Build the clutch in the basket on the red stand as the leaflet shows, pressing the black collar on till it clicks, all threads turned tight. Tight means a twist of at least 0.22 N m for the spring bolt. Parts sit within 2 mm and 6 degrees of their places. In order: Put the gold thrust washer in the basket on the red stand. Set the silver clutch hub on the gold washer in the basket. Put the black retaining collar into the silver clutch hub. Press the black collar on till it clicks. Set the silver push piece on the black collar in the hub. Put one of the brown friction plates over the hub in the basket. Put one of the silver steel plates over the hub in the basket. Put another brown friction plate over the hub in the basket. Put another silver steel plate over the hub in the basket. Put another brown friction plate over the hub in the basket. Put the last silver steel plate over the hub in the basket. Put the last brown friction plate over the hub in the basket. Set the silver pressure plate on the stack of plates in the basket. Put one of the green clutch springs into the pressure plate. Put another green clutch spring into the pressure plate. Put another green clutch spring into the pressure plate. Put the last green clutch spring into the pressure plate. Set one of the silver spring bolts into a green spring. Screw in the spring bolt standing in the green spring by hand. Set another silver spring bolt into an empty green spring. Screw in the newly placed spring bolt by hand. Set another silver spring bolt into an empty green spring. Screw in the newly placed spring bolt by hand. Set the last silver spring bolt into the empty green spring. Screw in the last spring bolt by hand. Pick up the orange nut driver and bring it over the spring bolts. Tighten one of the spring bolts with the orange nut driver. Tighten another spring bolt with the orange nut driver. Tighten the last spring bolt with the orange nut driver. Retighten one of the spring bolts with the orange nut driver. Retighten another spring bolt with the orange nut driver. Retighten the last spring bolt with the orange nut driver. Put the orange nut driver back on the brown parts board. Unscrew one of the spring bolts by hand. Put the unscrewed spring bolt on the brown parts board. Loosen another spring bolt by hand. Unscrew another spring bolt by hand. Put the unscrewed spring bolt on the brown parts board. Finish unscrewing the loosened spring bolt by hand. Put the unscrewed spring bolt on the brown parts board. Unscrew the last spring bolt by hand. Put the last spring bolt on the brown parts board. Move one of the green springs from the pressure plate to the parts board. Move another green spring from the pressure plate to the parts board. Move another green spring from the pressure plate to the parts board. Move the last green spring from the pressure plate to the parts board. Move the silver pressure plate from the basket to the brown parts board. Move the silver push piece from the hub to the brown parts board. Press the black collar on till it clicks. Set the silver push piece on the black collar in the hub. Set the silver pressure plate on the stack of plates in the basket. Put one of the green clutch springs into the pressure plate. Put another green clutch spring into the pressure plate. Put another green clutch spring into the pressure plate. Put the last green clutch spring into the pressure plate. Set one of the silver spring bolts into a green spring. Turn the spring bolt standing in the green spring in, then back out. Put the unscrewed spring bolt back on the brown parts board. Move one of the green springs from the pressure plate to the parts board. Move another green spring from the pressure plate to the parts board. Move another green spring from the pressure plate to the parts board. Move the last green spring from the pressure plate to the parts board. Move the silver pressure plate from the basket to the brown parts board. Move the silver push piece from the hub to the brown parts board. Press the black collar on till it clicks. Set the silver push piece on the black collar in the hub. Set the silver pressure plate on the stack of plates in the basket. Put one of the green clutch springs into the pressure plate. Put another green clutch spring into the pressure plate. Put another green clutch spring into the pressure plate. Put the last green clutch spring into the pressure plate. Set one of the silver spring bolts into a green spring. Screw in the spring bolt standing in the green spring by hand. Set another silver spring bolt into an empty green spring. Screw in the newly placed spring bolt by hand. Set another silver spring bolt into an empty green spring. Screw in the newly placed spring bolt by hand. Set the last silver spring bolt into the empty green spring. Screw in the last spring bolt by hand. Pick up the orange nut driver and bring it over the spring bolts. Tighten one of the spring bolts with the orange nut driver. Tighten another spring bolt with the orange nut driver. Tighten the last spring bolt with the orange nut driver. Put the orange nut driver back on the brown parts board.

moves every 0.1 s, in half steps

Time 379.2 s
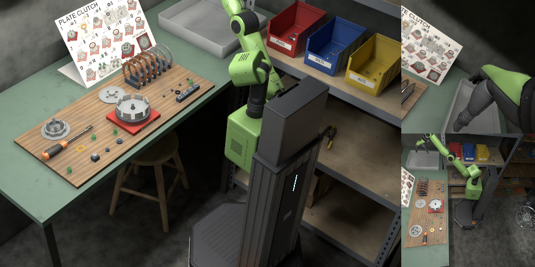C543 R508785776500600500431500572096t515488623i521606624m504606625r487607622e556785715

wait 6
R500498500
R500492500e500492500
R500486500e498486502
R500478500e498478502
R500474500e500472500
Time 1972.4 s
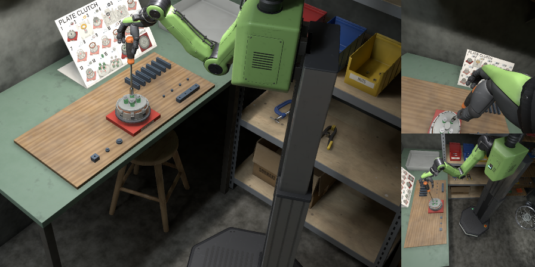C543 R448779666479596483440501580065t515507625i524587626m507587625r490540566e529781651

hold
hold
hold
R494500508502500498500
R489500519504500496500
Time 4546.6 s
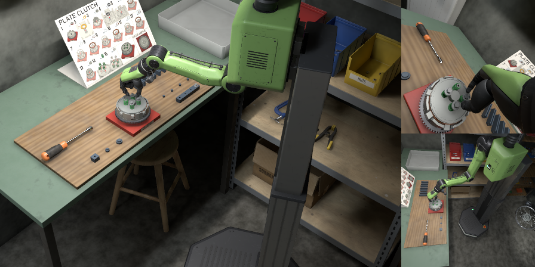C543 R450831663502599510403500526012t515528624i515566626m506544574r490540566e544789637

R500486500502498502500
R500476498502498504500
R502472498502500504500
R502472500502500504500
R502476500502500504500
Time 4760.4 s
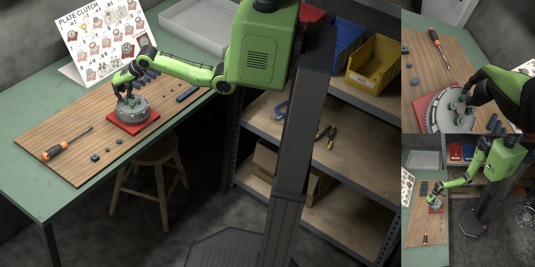C543 R444831656508599509402506517000t505538625i525557626m507545575r490540568e535788633

Rt508501499i495497498
Rt508501500i495497499
Rt509502500i495497499r500500501
Rt509503499i496496499
hold
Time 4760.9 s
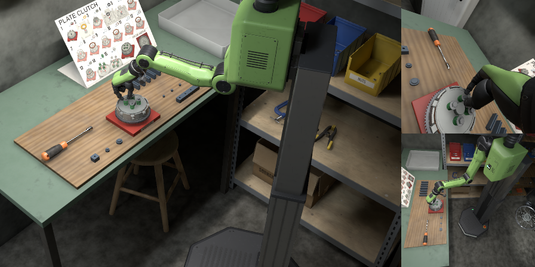C543 R444830656508599509402506517002t511535625i517559626m507545576r490540569e535788634

Rt505497500i498502500
Rt504494500i499505500
hold
Rt498497500i503503500
Rt491501500i508500500
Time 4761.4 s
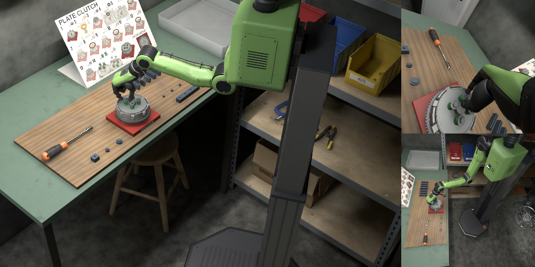C543 R444831656508599509402506517010t515530624i516564626m507545576r490540569e535788633

Rt487504500i512496500
Rt489506500i511494500
Rt495507500i505494499
Rt501507500i499493499
Rt504508500i495493499
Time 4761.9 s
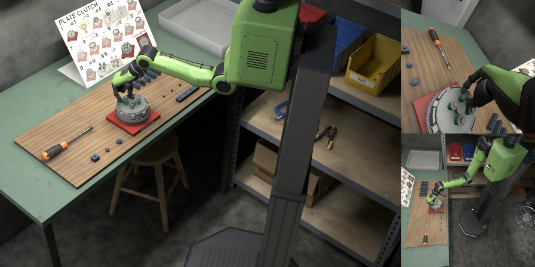C543 R444831656508599509402506517000t503537625i528557626m507545576r490540569e535788633

Rt506505500
Rt505503500
Rt505502499i497497498
Rt506502499i496497498
Rt507501499i495498498
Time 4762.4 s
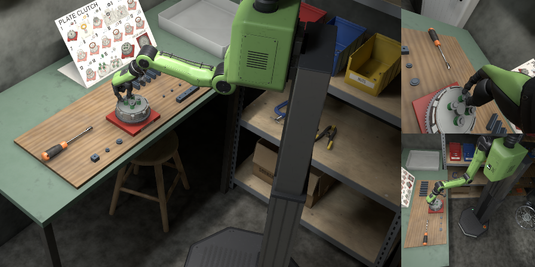C543 R444830656508599509402506517000t506538625i524557626m507545576r490540569e535788633

Rt508501499i495497499
Rt508501499i495497499
Rt509502499i496497499
hold
Rt505498501i498501500
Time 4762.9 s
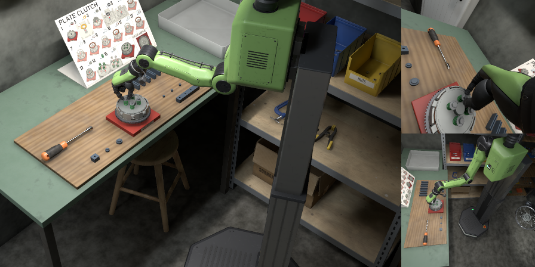C543 R444830656508599509402506517001t512535624i516559626m507545576r490540569e535788634

Rt504496501i499504500
Rt504494500i499506500
Rt500495500i501504500
Rt494499500i506501500
Rt488503500i511497500
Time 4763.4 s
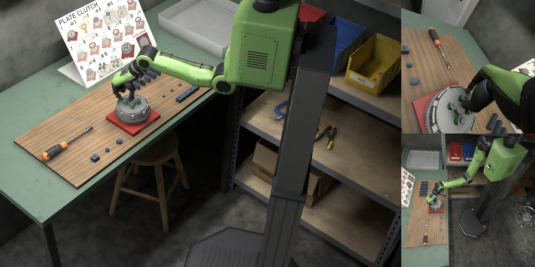C543 R444831656508599509402506517010t513529625i517564626m507545576r490540569e535788633

Rt488507500i512494500
Rt493507500i507494500
Rt499507500i501494500
Rt503507499i496493499
Rt505507499i495493498
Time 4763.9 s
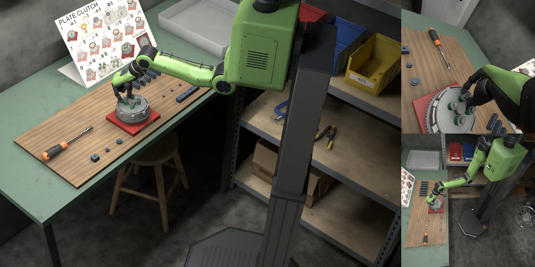C543 R444831656508599509402506517000t503538625i527556626m507545576r490540569e535788633

Rt505503500i496496499
Rt505502500
Rt506501500i497497499
Rt507501499i496497498
Rt508501499i495497498
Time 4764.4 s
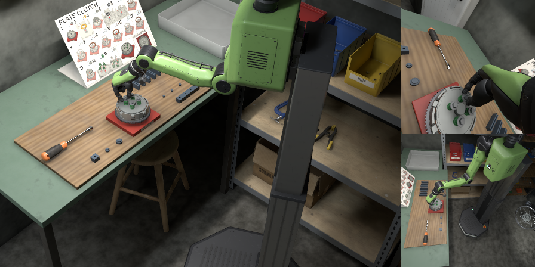C543 R444831656508599509402506517000t506538625i523557627m507545576r490540569e535788633

Rt509501499i495497498
Rt509502499i496496498
Rt509503500i497496499
hold
Rt505496500i499503500
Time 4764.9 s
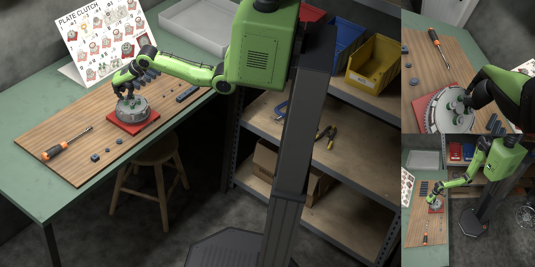C543 R444830657508599509402506517001t512536624i516559626m507545576r490540569e535788634

Rt504493500i499506500
Rt503494500
Rt496497500i504503500
Rt490501500i509499500
Rt487505500i512495500
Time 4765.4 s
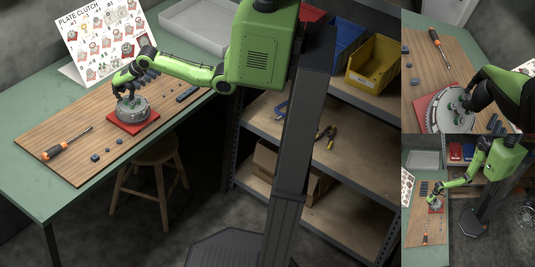C543 R444831656508599509402506517010t511529625i520564626m507545576r490540569e535788633

Rt491507500i509493500
Rt497507500i504493500
Rt501508500i498493499
Rt505507500i496493499
Rt506504500i496496499
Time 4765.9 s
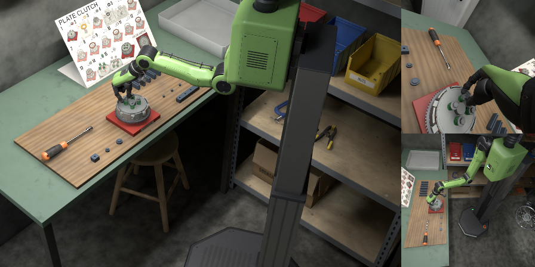C543 R444831656508599509402506517000t504538625i527556626m507545576r490540569e535788633

hold
Rt505502499i496497498
Rt506501499i496497498
Rt507501499i495497498
Rt508501499i495497498
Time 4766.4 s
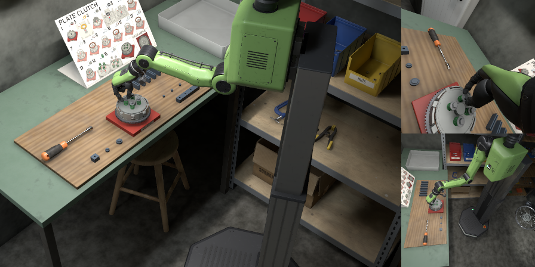C543 R444830656508599509402506517000t507538624i522558626m507545576r490540569e535788633

Rt509502499i496497499
Ri496497499
Rt508502499
Rt505497501i498502500
Rt504494501i499505500
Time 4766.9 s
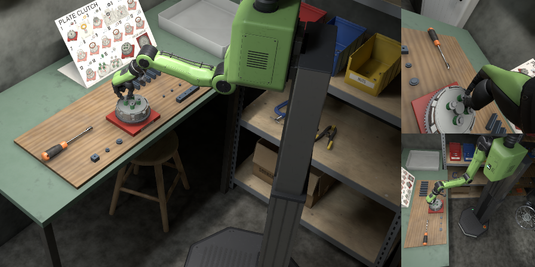C543 R444830657508599509402506517001t512536624i516559626m507545576r490540569e535788634

Rt503493501i499506500
Rt499495500i502504500
Rt493499500i507501500
Rt488504500i511496500
Rt488507500i511494500
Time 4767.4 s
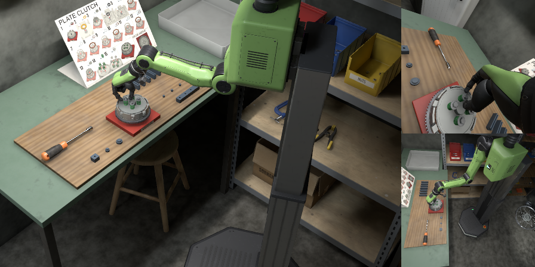C543 R444831656508599509402506517009t508530625i522563626m507545576r490540569e535788633

Rt494507500i506493500
Rt500507499i500493499
Rt504507499i496493499
Rt505506499i496494499
Rt505503500i497496499
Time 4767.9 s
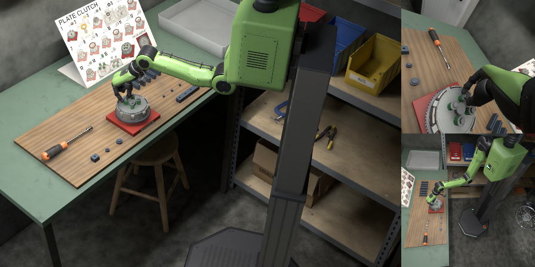C543 R444831656508599509402506517000t504539624i526556626m507545576r490540569e535788633

Rt505502500i497497499
Rt506501500i497497499
Rt507500500i496498499
Rt508501499i495498498
Rt509501499i495497498
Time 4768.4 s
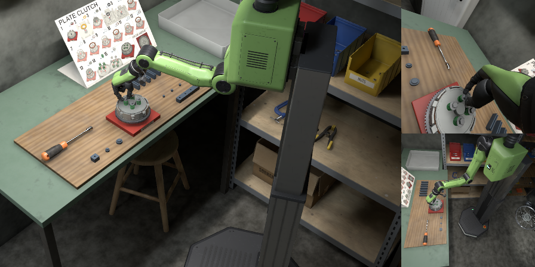C543 R444830656508599509402506517000t508537624i520558626m507545576r490540569e535788633

Rt509502499i495496498
hold
Rt507503499i498496499
Rt505495501i499504501
Rt504493501i499506501
